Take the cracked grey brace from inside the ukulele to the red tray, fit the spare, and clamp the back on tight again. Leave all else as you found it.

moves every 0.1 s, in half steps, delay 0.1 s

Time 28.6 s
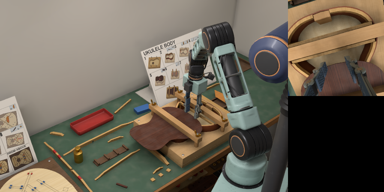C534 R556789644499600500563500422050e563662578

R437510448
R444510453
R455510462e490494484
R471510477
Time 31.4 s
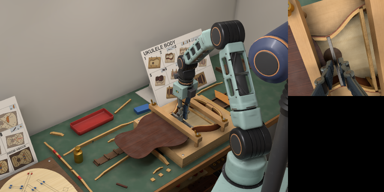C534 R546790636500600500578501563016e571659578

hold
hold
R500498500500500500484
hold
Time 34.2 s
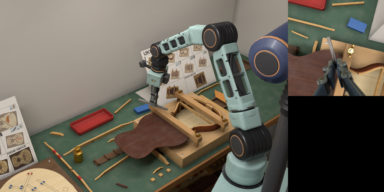C534 R510774642491599510534493594006e564659575

R396506521515456502500
R397512519517456502500
R395520519517456502500
R397526519517456502500
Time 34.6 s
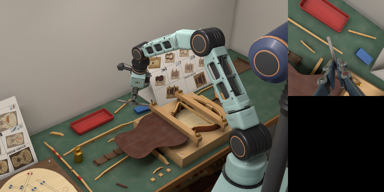C534 R488776646485597517501483599006e555667579

R400530520518456499500
R402532520518458499500
R397532519520458499500
R398532521520458497500
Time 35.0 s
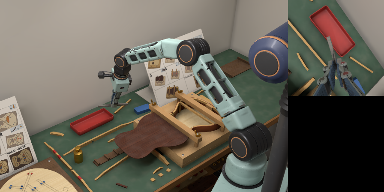C534 R466782650480595523470472591006e544679583

R402532520520460497500
R410538520518464497500
R425544516516470498500
R455548510512480499500
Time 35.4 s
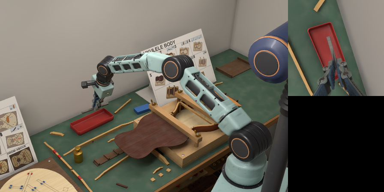C534 R445790653475593528445462574006e532696585

R483546505
R499528502
hold
hold
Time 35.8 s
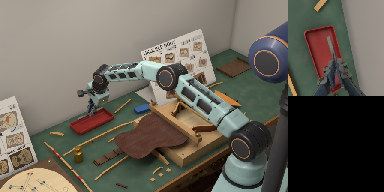C534 R441798654473591531441459570006e528706585

hold
R499520502
R499538502
R498546501500498500500
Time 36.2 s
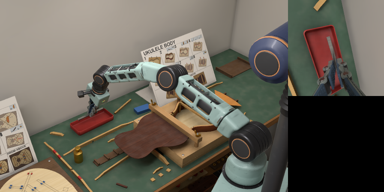C534 R441800654474592530441460570006e528707585

R498534501
R500528500
R500524500501500502510
R500514500
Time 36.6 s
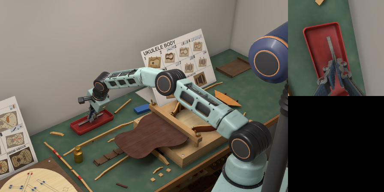C534 R441808654473591530440459569006e527712585

R500506500500500500500
hold
R500502500
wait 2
R500474500
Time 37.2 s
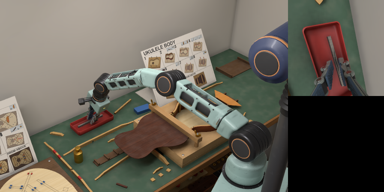C534 R441809654473591530440459569017e527713585

R500442500
R502416501
R510416506499500498513
R533440524502496491500
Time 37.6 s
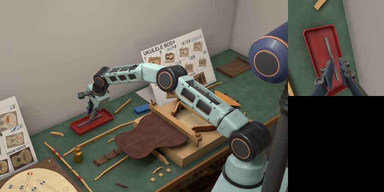C534 R441798654473591531440459569017e528706585

R559470544505494486500
R579490558508492483500e533488524
R589498561508492481500e534492526
R593500564507490480500
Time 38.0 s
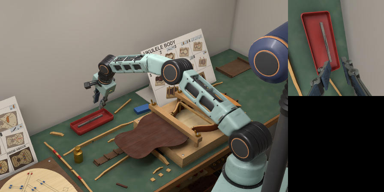C534 R452790662479592533434462565030e533701587

R592500567507490480500
R589502563508492481500
R587502562508492481500
R566510547506494484500
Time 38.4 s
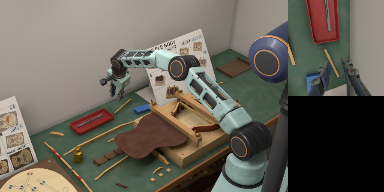C534 R472790677490592537425468558030e540700592

R543518530503496489500
R518516512
hold
hold
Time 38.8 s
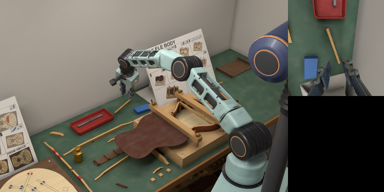C534 R482793684496592539421473555030e542703595

hold
R491518498501500498486
R485536498501498498500
R479552497503498497500
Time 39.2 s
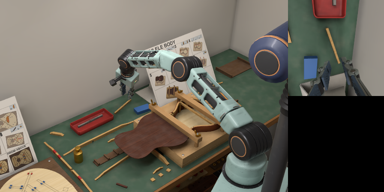C534 R481794684496592540421473554027e541704595

R477554498503498497500
R484548500
R491536506502498499500
R497528511
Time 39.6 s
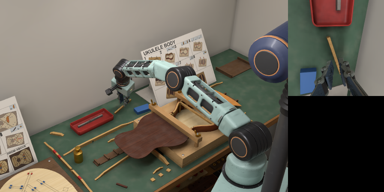C534 R477805684498591541419474553016e536715594

R499524511500500500484
R500516506500500500500
hold
hold
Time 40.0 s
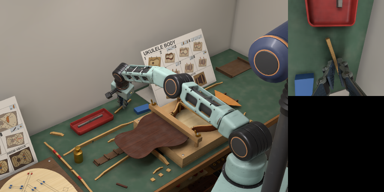C534 R477810686498591541419474553007e535722594

hold
hold
R500496500
R500484500
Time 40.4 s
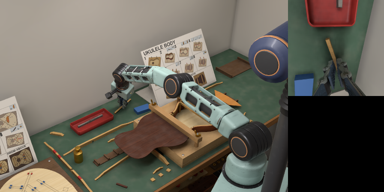C534 R477810686498591542419474552006e535721594

R500468500
R502452499
R500444500
R500454500
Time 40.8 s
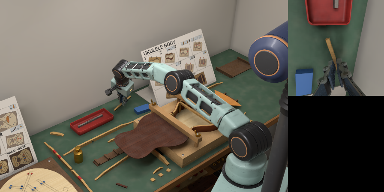C534 R476804686497591542419474552006e536716594

R500468500
R500484500
hold
hold
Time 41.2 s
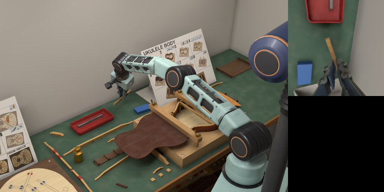C534 R477796686498591542419474552006e537712594

R505476497498504501500
R516450490495510503500
R540436473486526510500
R561440457477542514500
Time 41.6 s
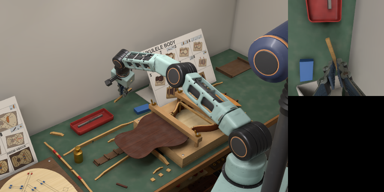C534 R478791685498591540421474556006e538707594

R574442450473552513500
R577448447472556512500
R582458443470560510500
R586470440467564507500
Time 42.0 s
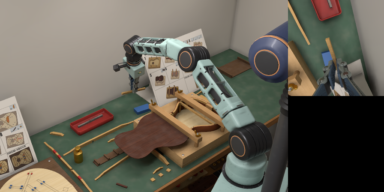C534 R492779675500597525448479583006e548690593

R589484439468566502500
R591496439469566500500
R593500436468568496500e547480504
R589500439467568492500
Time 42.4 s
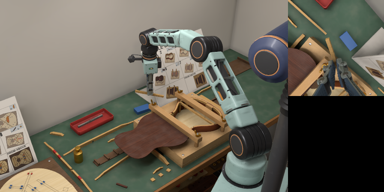C534 R512774663503600502494498600006e559680592

R589502439468568488500
R591504437469568483500
R591506437470566479500
R586512442472560479500
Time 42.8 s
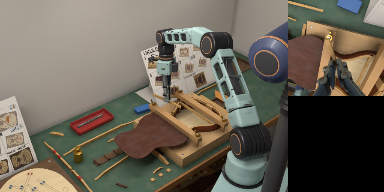C534 R531774650505597478543518588006e567676593

R570524453476550479500
R549534466483534484500
R526544483491518490500
R509544494
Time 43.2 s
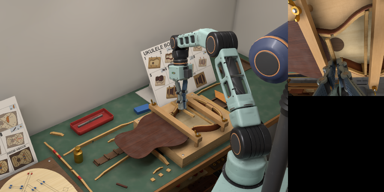C534 R546779640507591460574522563006e570677594

R502528499
hold
hold
hold
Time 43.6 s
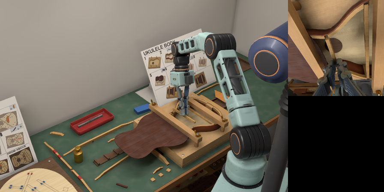C534 R547785639508591458576521561006e570680596

R494508493
R489516489
R489516490499500498500
R495510497
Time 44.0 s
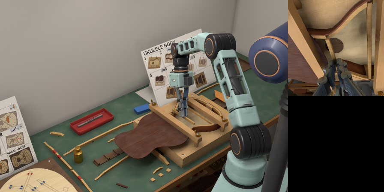C534 R546787638508591458576521561006e570680596

R500508500
R501508502
hold
R499504502
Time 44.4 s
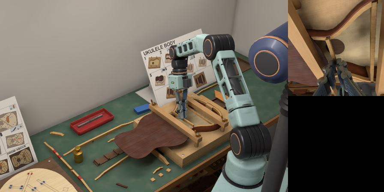C534 R546789637508591458577521561006e569681596

hold
R497504503500500500500
R498504501503500503500
R500504500505500505500
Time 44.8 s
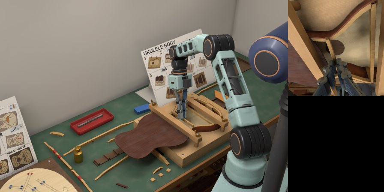C534 R546789638508591458577521561006e569681597

R500502500505500503500
R501502502
R502502501
R503502503
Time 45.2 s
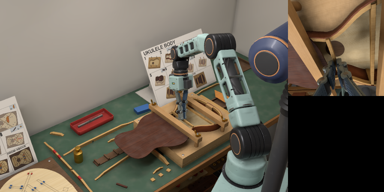C534 R546790638506592461576521561006e570680596

R500504500508500492500
R497506497514500482500
R495508495517500477500
R495510495517500479510
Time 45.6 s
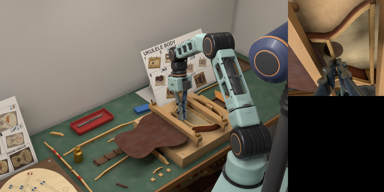C534 R546791638512593466577513562006e567678594

R497506497511500487508
hold
hold
hold
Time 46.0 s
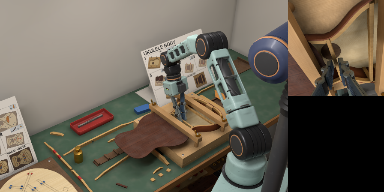C534 R545792637521594474578500563015e561676590

hold
R498470501524500521500
R497438503550500541500
R501434498548516535500
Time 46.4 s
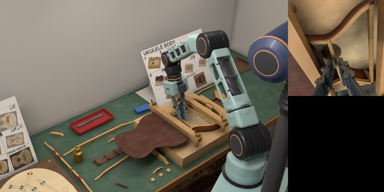C534 R544791638516597479578501563015e564671587

R498468494523540515500
R493492498505568503500
R495494495499590498500
R497490488498600501500
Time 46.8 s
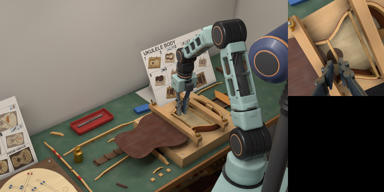C534 R544782637499600501592500538015e571656573

R496492491498602501500
R496494493500602500500
R494492491500602500500e479494485
R496492491500586500500e484496488
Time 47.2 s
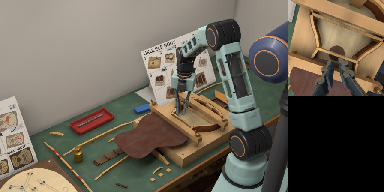C534 R543780635499600500593501463015e565655569

R498496494499564498500e487498489
R499498496500540500500
R499500498500516500500
hold
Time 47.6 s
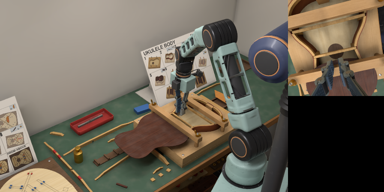C534 R543779633499600500564501423015e562654567

hold
R495500497500498500529
R477502483
R455504464500500500500
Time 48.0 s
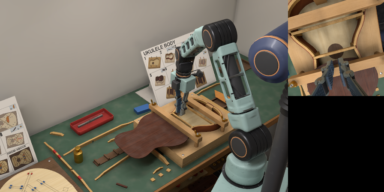C534 R542779633500600500563500422015e562654567

R433504449
R420506438
R412508434
R412508434
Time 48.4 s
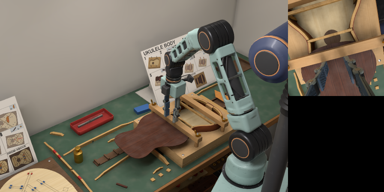C534 R530780623500600500563500422044e557653561

R412506434
R412508432498502501500
R412508434
R412508434
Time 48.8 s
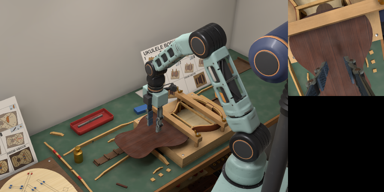C534 R511781608500600500563500422044e550654554

R412508432
R415506436
R412506434
R415508436
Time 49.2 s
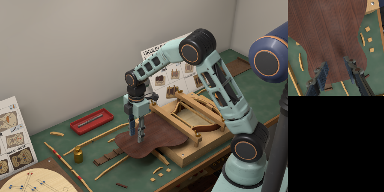C534 R492783593500600500562500422044e542656548

R425510441
R440514454
R467528476
R493540496
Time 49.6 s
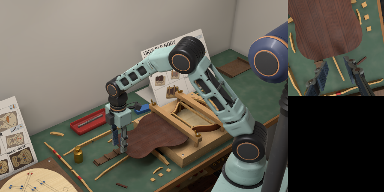C534 R476785580500600500562500422044e533660543

R516532514
R534510526
R548500535
R556500541
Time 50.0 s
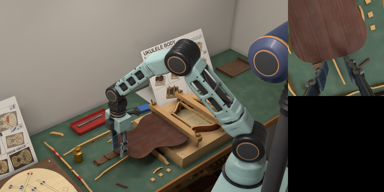C534 R478791582500600499562500422044e532662545

R565500549
R572500553
R577500556e537486532
R574500555e535490532
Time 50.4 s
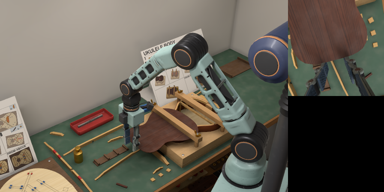C534 R492791592499600499562500422044e538659550

R574500555
R574500553501498498500
R561500544
R547500535
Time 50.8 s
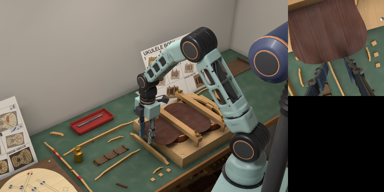C534 R507791604499600499563500422044e545658557

R526502520
hold
hold
R499500498500500500500
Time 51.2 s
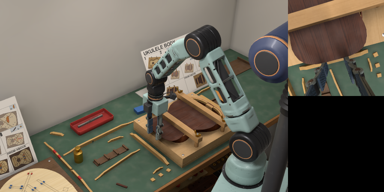C534 R514791609500600500563500422044e548657560

hold
hold
R516498512
R531498523
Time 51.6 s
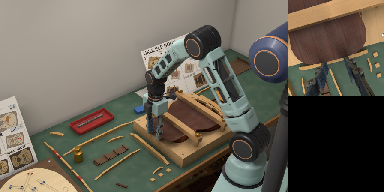C534 R514791609500600500563500422044e548657559

R533500524
R525500518
R518500514
R516500512
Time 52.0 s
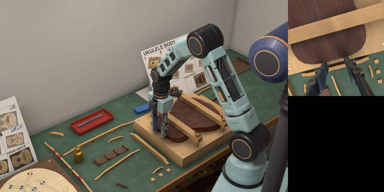C534 R519791613500600500563500422044e550657562

hold
R502496501
R495472497
R494450500500496500488
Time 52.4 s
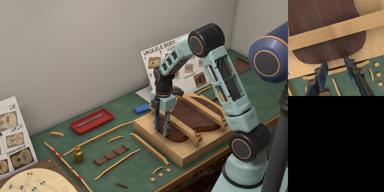C534 R522791615500600500563500422044e551657562

R492456517500480500500
R492472541500462500500
R489478567500444500500
R486474582500428500500
